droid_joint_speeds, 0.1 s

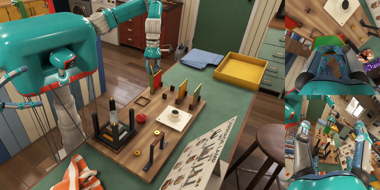R joints 35 45 5 103 128 -80 62, 416 -215 1274, -4 100 -7, 97 2 -26, 126, tips 0 -73 123, 72 0 123, 0 72 123, -72 0 123. L joints 98 90 -93 121 -77 68 58, 408 326 1118, 16 -13 -98, 98 16 14, 3, tips 0 7 122, 7 0 123, 0 -9 122, -9 0 122. Torso joints 530. Camera 1014 -299 1628, -59 54 -60, 67 74 2

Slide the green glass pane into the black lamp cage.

[0.00, 0.00, 0.00, 0.00, 0.00, 0.00, 0.00, 0.00, 0.000, 0.000, 0.000, 0.000, 0.000, 0.000, 0.000, 0.000, 0.000, 0.000, 0.000, 0.000, 0.31, -0.62, 0.08, 0.04, -0.08, 0.15, 1.57, 1.00, 0.000, 0.000, 0.000, 0.000, 0.000, 0.000, 0.000, 0.000, 0.000, 0.000, 0.000, 0.000, 0.000]
